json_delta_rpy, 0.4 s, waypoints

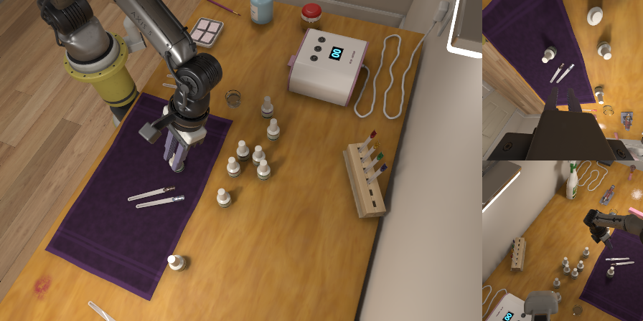R 431 109 172, -3 -42 -91, 95 28 -16, 18. Camera 783 168 775, -43 11 -89, 38 92 -7

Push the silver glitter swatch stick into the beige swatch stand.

{"arm": {"position": {"x": 8.5, "y": -54.5, "z": -95.9}, "rotation": {"roll": -5.0, "pitch": -9.8, "yaw": -24.8}}}
